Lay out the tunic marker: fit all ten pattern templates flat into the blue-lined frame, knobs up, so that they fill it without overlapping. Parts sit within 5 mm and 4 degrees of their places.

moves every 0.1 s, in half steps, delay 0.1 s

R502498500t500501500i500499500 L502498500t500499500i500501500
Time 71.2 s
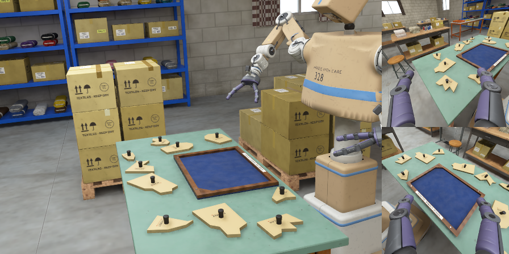C516 R552597702453562437418497558126t500426646i500574647e621516770 L599596521412531536539503592126t500575646i500426647e706587523

R502496500t500512500i500488500 L502496500t500488500i500512500
L502494500i500512500
R502496502t500510499i500490499 Lt500489500i500511500
R500496502t500507499i500490499 Lt500493500i500511500
Rt500506500i500489500 Lt500494500i500511500
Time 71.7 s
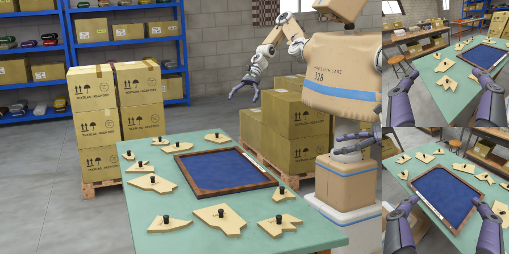C516 R552596702453562437418497558107t500438646i500561647e621516770 L599595521412531536539503592108t500562646i500438647e706587523

Rt500506500i500488500 Lt500495500i500511500
Rt500506500i500488500 Lt500494500i500511500
Rt500507500i500488500 Lt500493500i500511500
Rt500508500i500488500 L502496502t500492500i500511500
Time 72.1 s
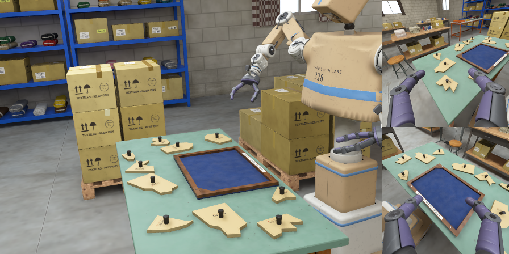C516 R552596702453562437418497558083t500447646i500546647e621516770 L599595521412531536539503592084t500554646i500453647e706587523

R504496502t500508500i500488500 Lt500492500i500512500
Rt500508500i500488500 L502496502t500492500i500512500
Rt500508500i500488500 Lt500492500i500512500
Rt500508500i500489500 Lt500493500i500512500
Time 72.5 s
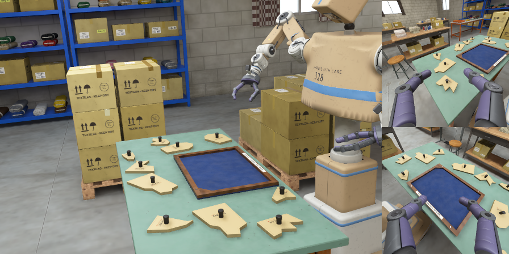C516 R552596702453562437418497558062t500455646i500534647e622515769 L599595522412531536539503592064t500545646i500465647e706587523

Rt500512500i500495500 Lt500489500i500506500
Rt500512500i500496500 Lt500488500i500505500
Rt500512500 Lt500488500
Rt500504499i500490498 Lt500495498i500510497
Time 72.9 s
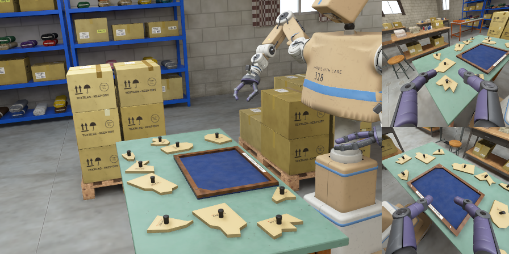C516 R552596702453562437418497558038t500470646i500524647e622516769 L599595522412531536539503592039t500531647i500475647e706587523

Rt500503500i500499500 Lt500496500i500501500
Rt500507498i500491497 L500498502t500497500
Rt500502501i500504501 L496498506496504502500i500496501
L490496512488508506500
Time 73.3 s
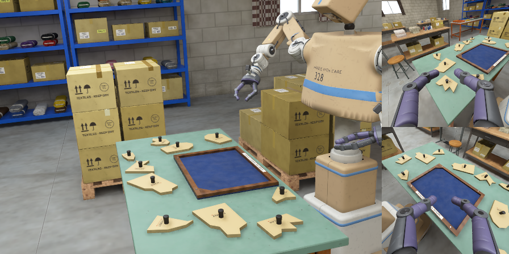C516 R552596702453562437418497558027t500475645i500519646e622516769 L599595522412531536539503592030t500525646i500479646e706587523

Rt500498501 L484496518482512510500e484506494
L480496526478516512500e478508492
L474496532472520514500e472506488
L470494538466524518500e466506486
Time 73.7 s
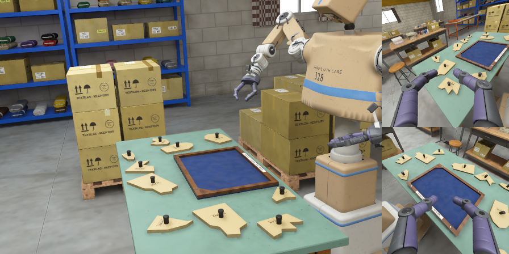C516 R552596702453562437418497558031t500476646i500523647e622516769 L595595526414530541548520586031t500524646i500477647e701588521

L466494546460528522500e460504484
L464494550456530524500e458502482
L464492554450534528500e454500480
L464492558444538534500e448496478
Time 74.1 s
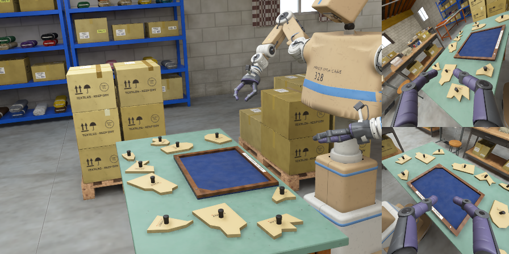C516 R552596702453562437418497558031t500476646i500523647e622515769 L588594535418530549557548567031t500524646i500477647e695589518

L466492562440542538500e446490478
L470494562436544540500e444486476
L474496562428548544500e442480474
L478498558426550548500e442474476
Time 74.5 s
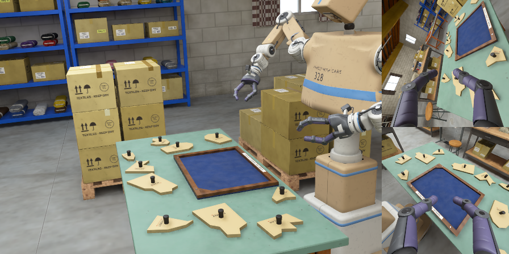C516 R552596702453562437418497558031t500476646i500523647e622516769 L579593550427534560549586511031t500524646i500477647e680586511

L482500554424552550500e444468476
L486506546420554552500e446462476
L492510538418556552500e450456478
L496514528416560552500e454450478
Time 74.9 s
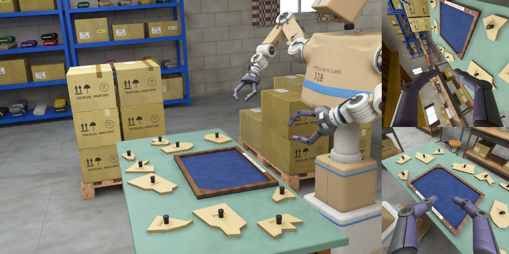C516 R552596702453562437418497558031t500476646i500523647e622516769 L575595561436544563513587453031t500524646i500477647e671580508

L498518516416562552500e458446480
L500518504416564552500e460442482
L500516492416566548500e464440484
L502514482418566544500e466436488
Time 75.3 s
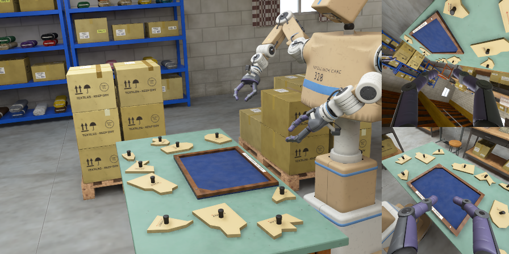C516 R552596702453562437418497558031t500476646i500523647e622515769 L574599564444559558455538419031t500524646i500477647e662569503

L500508472420562538500e468438492
L500500462424560534500e474436494
L500496454424560528500e478438496
L500492444426558524500e482436498
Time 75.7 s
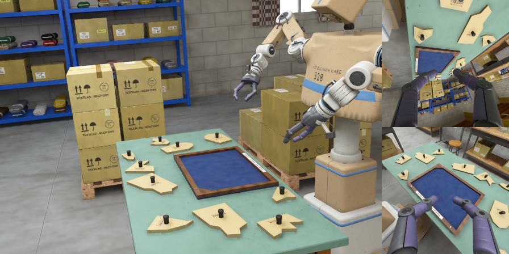C516 R552596702453562437418497558031t500476646i500523647e622515769 L574602557449576541417470453031t500524646i500477647e655552501

L500486438428556520500e486434500
L502482432430552516500e494434502
L504476428430550512500e496436504
L508474426434546508500e500446506
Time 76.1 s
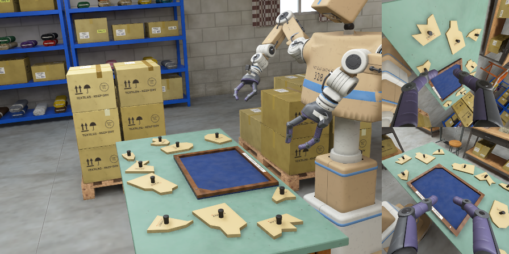C516 R552596702453562437418497558031t500476646i500523647e622515769 L573600544450584521415448504031t500524646i500477647e654541501

L510470426440542504500e506448506
L512470426444538500500e510450506
L514468430448534498500e512452508
L516466434450530498500e514456508
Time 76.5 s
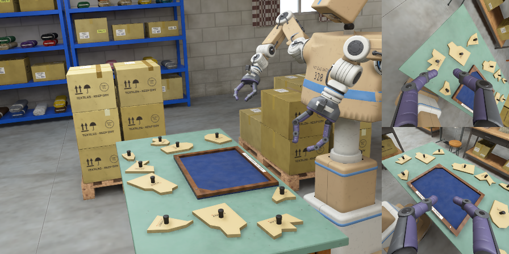C516 R552596702453562437418497558031t500476646i500523647e622515769 L575594528450587498426458552031t500524646i500477647e656530502

L518468440456526496500e514462508
L516470446464520494500e512468508
L516472452468518494500e510472508
L516474460472514494500e510478506
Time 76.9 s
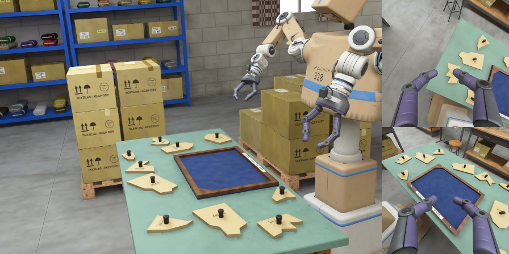C516 R552596702453562437418497558031t500476646i500523647e622515769 L578588514450584480438481576031t500524646i500477647e660522503

L514478468478512494500e508482506
L512484476484508496500e504486506
L508488484488504498500
L506492492494502498500
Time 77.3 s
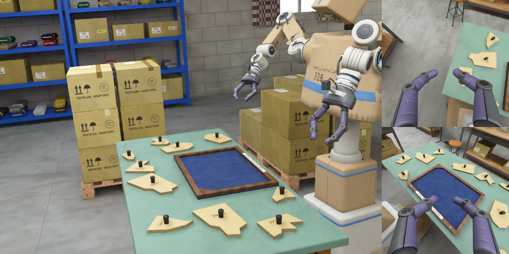C516 R552596702453562437418497558031t500476646i500523647e622515769 L581583506451582470446498584031t500524646i500477647e662518505

hold
hold
hold
hold
R498498500502498504500
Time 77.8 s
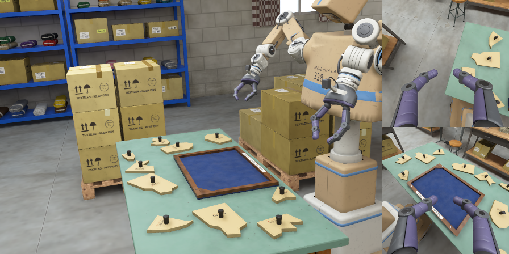C516 R552596702453562437418497558031t500476646i500523647e622515769 L581583505452582469446500584031t500524646i500477647e662518505

R492500502504494508500
R486502504506492512500
R480506504510490518500
R474508504514488524500e486528510
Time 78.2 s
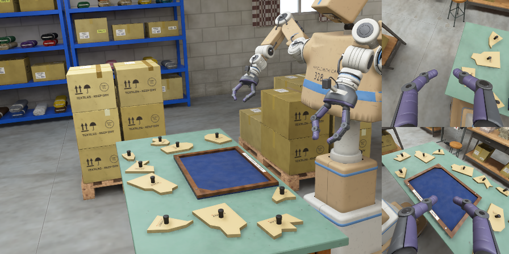C516 R549597703452561437416489554031t500476646i500523647e621517770 L581583505452582469446500584031t500524646i500477647e662518505

R468508506518484528500e486534512
R462510506522482530500e480536512
R458514504524480534500e472538510
R454516502528478538500e468540508
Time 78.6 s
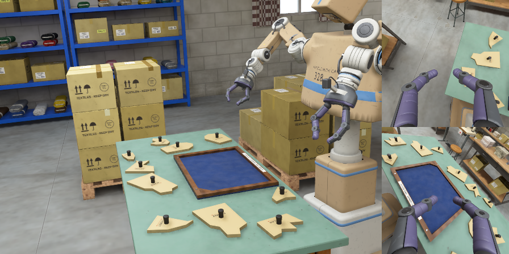C516 R540600704446558439416460537031t500476646i500523647e615525773 L581583505452582469446500584031t500524646i500477647e662518505

R450516502532476540500e466542506
R444518498538472544500e462546506
R440518496542470546500e454548500
R436520492546470550500e452548498
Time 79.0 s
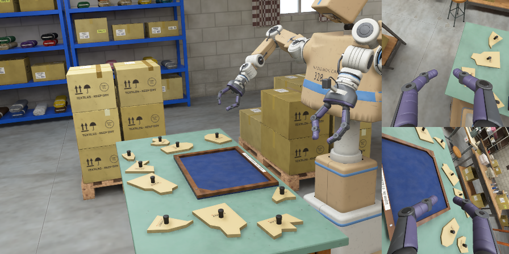C516 R527604704440556443429430506031t500476646i500523647e607535774 L581583505452582469446500584031t500524646i500477647e662518505

R432520486550468550500e444546492
R432518482554466550500e440544486
R432516478560464552500e438542480
R430514472566462554500
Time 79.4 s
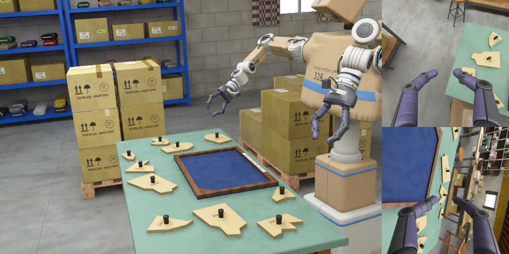C516 R512609700433553448465416459031t500476646i500523647e595545771 L581583505452582469446500584031t500524646i500477647e662518505

R430512468570460552500
R430510462572458552500e432534464
R434504460574460552500e434528458
R434498456580458552500e432520452
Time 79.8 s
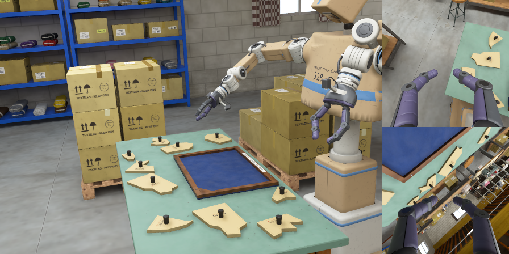C516 R498612693428552453507439421031t500476646i500523647e585551766 L581583505452582469446500584031t500524646i500477647e662518505

R436498454584458550500e434516448
R440492452586456548500e436512442
R446492452588456544500e440504440
R450490454590454542500e444498438
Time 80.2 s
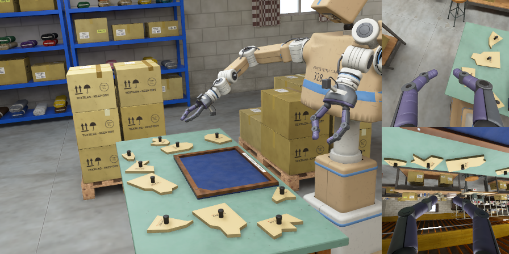C516 R482611682423551462550513415031t500476646i500523647e568554752 L581583505452582469446500584031t500524646i500477647e662518505

R454492458592452540500e450492440
R458494462594450534500
R464494470594450528500
R468494478596448524500
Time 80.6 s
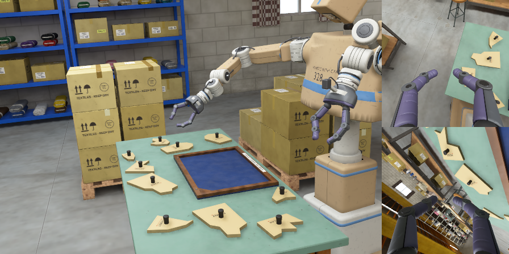C516 R473611675422554469562567459031t500476646i500523647e560553742 L581583505452582469446500584031t500524646i500477647e662518505

R472496490594450518500
R476494500592450514500
R480490510588452508500e478476448
R482486518582456504500
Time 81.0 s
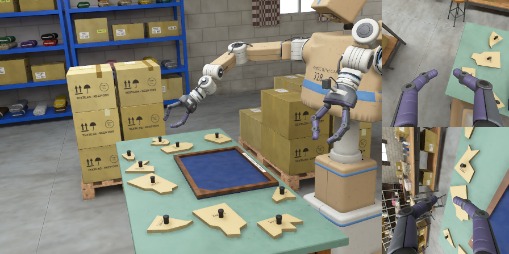C516 R466610674425563481551574544031t500476646i500523647e553545728 L581583505452582469446500584031t500524646i500477647e662518505

R486482524576460500500
R490476530570464498500
R494474530562468496500
R496472530554472494500e492478462
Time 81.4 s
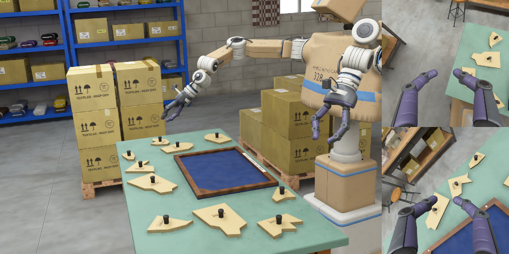C516 R463607679428569494535543583031t500476646i500523647e551539721 L581583505452582469446500584031t500524646i500477647e662518505

R496472528546478494500e494482464
R500474526540482494500e496484468
R500474520532484494500e496488472
R502480516524488494500
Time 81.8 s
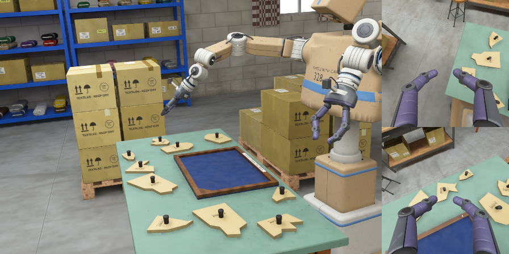C516 R462601685432573507519509598031t500476646i500523647e550534715 L581583505452582469446500584031t500524646i500477647e663518505

R502484512516492496500
R504490508510496498500
hold
R502496502
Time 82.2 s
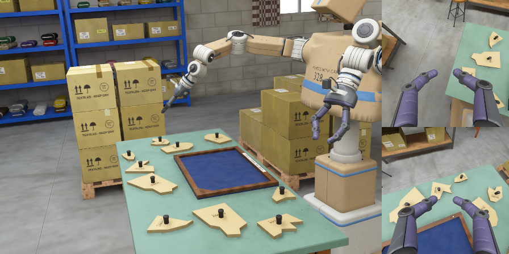C516 R462599687433573510515500599031t500476646i500523647e550532713 L581583505452582469446500584031t500524646i500477647e663518505

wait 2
R504498502
hold
R504500502 L502500502
R504506502e498514496 L502506502e494520496
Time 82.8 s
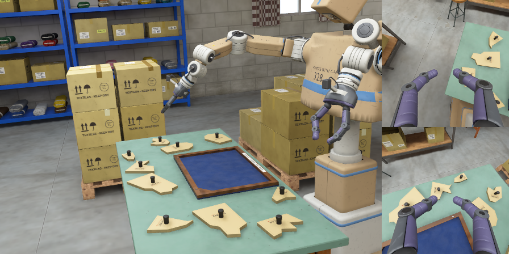C516 R462599687433573511515500599031t500476646i500523647e550532713 L581583505452582469446500584031t500524646i500477647e663518505

R502518502e498528496 L502518502e492542494
R502530502e498540496 L502530500e492556492
R502538500e498546496 L502536500e490560494
R504546502e496550496 L502544502e490564494
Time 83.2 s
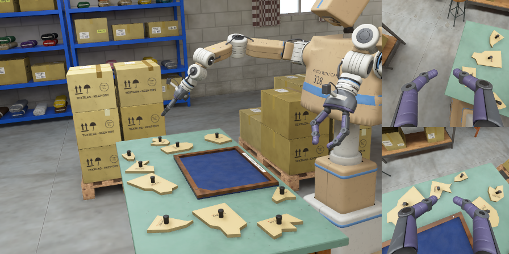C516 R462605687433573511515500599031t500476646i500523647e550539713 L581589505452582469446500584031t500524646i500477647e661529503

R504552502e496556496 L504552502e490568494
R502542500e496552496 L502544502e492560496
R502542502e498550496 L502542502e492558496
R504542502e498548496 L502542502e492552498
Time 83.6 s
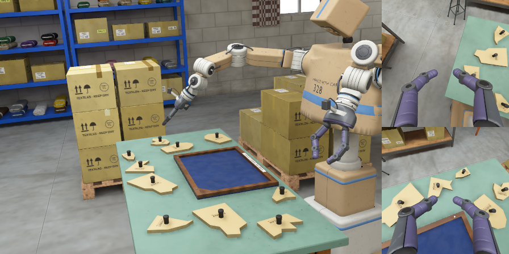C516 R462614687433573511515500599031t500476646i500523647e550548714 L581598505452582469446500584031t500524646i500477647e661539502

R504542502e498548496 L502542502e494548498
R502536502e498546496 L502536502e494542500
R502536502e498544496 L502536502e496540500
R504540502e496548496 L502540502e496544500
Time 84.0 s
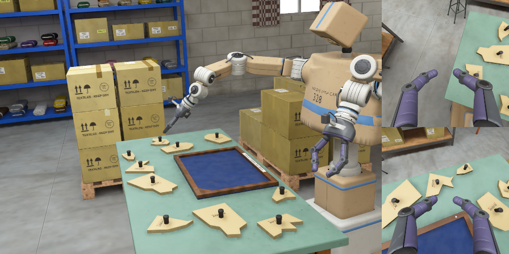C516 R462624687433573510515500599031t500476646i500523647e549557714 L581608505452582469446500584031t500524646i500477647e660550502

R504544502e496550496 L502542502e496546500
R502542502e496550496 L502542502e496544500
R502542500e496550496 L502542500e496544500
R502542500e496550496 L502542500e494546498
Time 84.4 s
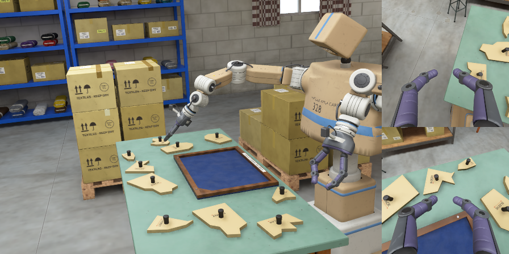C516 R462634687433573511515500599031t500476646i500523647e549568715 L581617505452582469446500584031t500524646i500477647e660559501

R502536502e496544496 L502536502e494540500
R504536502e496544498 L502536502e496538500
R504538502e496548498 L504538502e496542500
R502532502e496546498 L502534502e496540500
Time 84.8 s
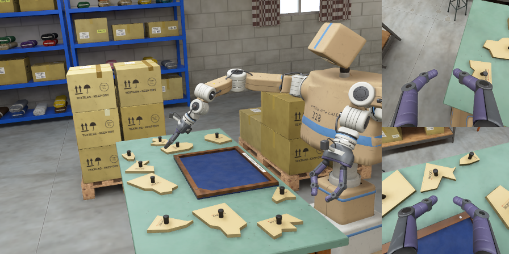C516 R462644687433573510515500599031t500476646i500523647e548580716 L581628505452582469446500584031t500524646i500477647e660571501

R502522502e496540498 L502524502e496532500
R502510500e498526498 L502510502e496518500
hold
hold
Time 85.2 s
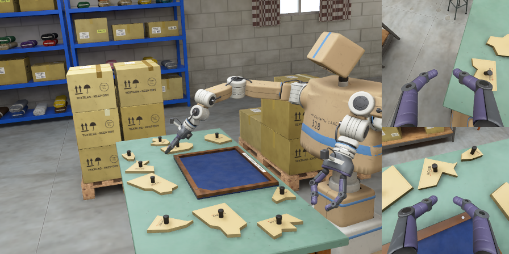C516 R462648687433573510515500599031t500476646i500523647e548585716 L581632505452582469446500584031t500524646i500477647e660575501

hold
hold
hold
B500499501
B499493503
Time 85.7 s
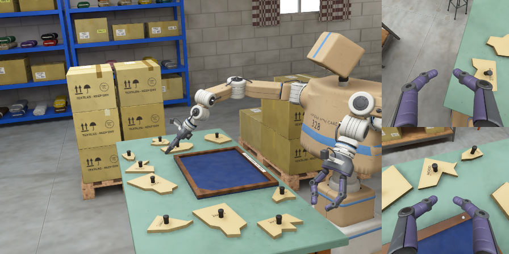C516 R462648687433573510515500599031t500476646i500523647e548585716 L581632505452582469446500584031t500524646i500477647e660575501

B499484506
B498474509
B497466513
R502500506 B497457517
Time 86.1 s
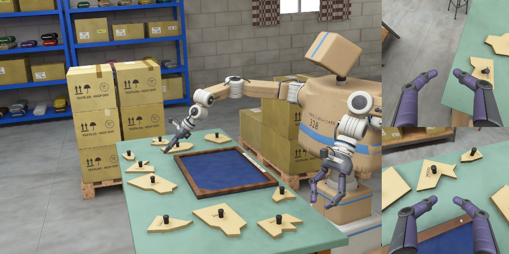C516 R459648690433573510514500599031t500476646i500523647e545585721 L582633509452582469445500583031t500524646i500477647e660575507

B497449520
B496444521
B496438524
B496434526
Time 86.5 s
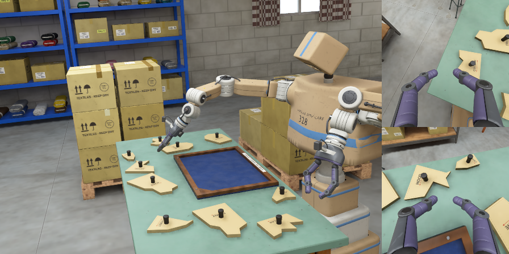C516 R450649699432573506508500600031t500476646i500523647e534585735 L583633526454582466440500580031t500524646i500477647e661575528

B495431527
B495431526
B496432526
B496434526
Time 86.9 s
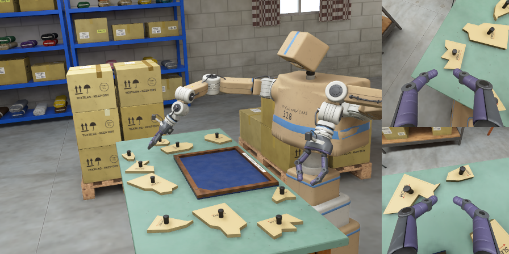C516 R437649711432573500500500600031t500476646i500523647e518585753 L583632549457582462434500575031t500524646i500477647e661575557

B496436525
B496440523
B496445521
B496452518
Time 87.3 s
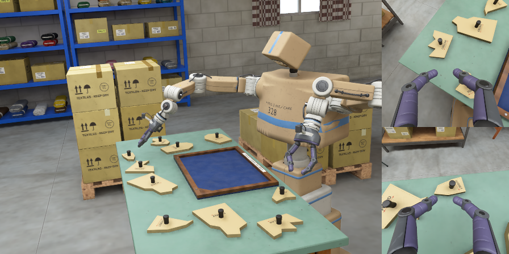C516 R422649722432573495492500600031t500476646i500523647e497585772 L581632573460582459428500569031t500524646i500477647e658575590

B497460515
B498469512
B498478509
B499487505
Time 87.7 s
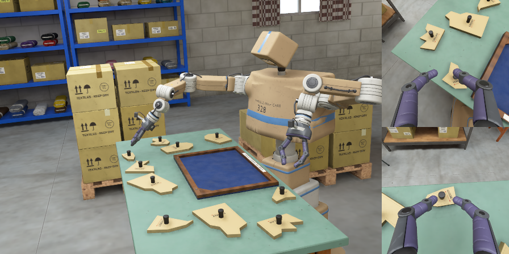C516 R414649728433573492488500599031t500476646i500523647e489585779 L579632585462582457425500566031t500524646i500477647e656575602

hold
hold
hold
hold
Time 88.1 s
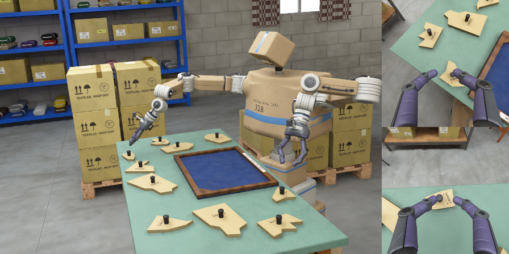C516 R413649728433573491487500599031t500476646i500523647e487585780 L578632587463582457424500566031t500524646i500477647e655575605

hold
R496498493
R491498483
R490508478
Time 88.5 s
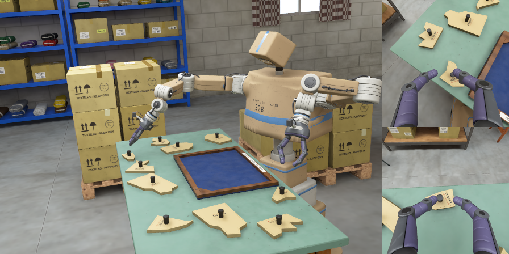C516 R412649727433573491487500599031t500476646i500523647e487586778 L578632587463582457424500566031t500524646i500477647e655575605

R492522483
R496540493499500502500
R499550498t500505500i500495500
R501542502
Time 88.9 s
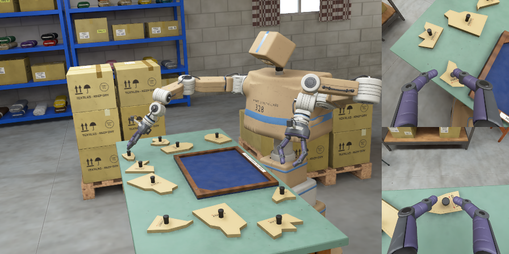C516 R410656724432573491487500599031t500476646i500523647e488590773 L578633587462582457424500566031t500524646i500477647e655575605

R503528503t500505500i500495500
R503512503t500505500i500495500
Rt500505500i500495500
Rt500505500i500495500
